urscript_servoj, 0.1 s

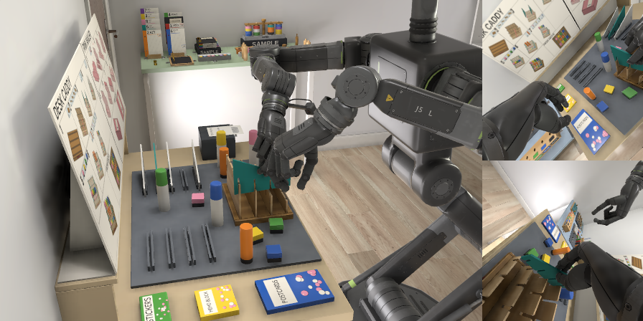R joints 89 21 -85 108 64 -50 -6, 451 99 150, 44 8 -90, -3 100 8, 0, tips 14 39 124, 23 52 126, 6 54 125, -10 44 56, -22 42 50. L joints 116 79 -95 116 86 -69 24, 451 339 239, 0 0 -100, -97 25 0, 14, tips 15 -32 125, 23 -62 125, 6 -61 126, -10 -40 66, -21 -39 59. Torso joints 256. Base. Camera 693 1106 676, -17 -88 -44, -98 19 -2
servoj([1.5453, 0.3705, -1.4911, 1.8834, 1.1167, -0.8780, -0.1087]) # right
rq_move(255) # right
set_thumb([0.014, 0.039, 0.124]) # right
set_index([0.023, 0.052, 0.126]) # right
set_middle([0.006, 0.054, 0.125]) # right
set_ring([-0.010, 0.044, 0.056]) # right
set_little([-0.022, 0.042, 0.050]) # right
servoj([2.0237, 1.3832, -1.6508, 2.0166, 1.5095, -1.2042, 0.4177]) # left
rq_move(218) # left
set_thumb([0.015, -0.032, 0.125]) # left
set_index([0.023, -0.062, 0.125]) # left
set_middle([0.006, -0.061, 0.126]) # left
set_ring([-0.010, -0.040, 0.066]) # left
set_little([-0.021, -0.039, 0.059]) # left
set_torso([0.256])
set_base([0.000, 0.000, 0.0000])

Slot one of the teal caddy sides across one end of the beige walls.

servoj([1.5232, 0.3714, -1.5065, 1.8830, 1.0853, -0.8620, -0.1023]) # right
set_thumb([0.016, 0.055, 0.118]) # right
set_index([0.021, 0.043, 0.122]) # right
set_middle([0.006, 0.048, 0.122]) # right
servoj([2.0246, 1.3830, -1.6502, 2.0164, 1.5103, -1.2054, 0.4176]) # left
set_little([-0.021, -0.040, 0.059]) # left
set_base([0.000, 0.000, 0.0001])
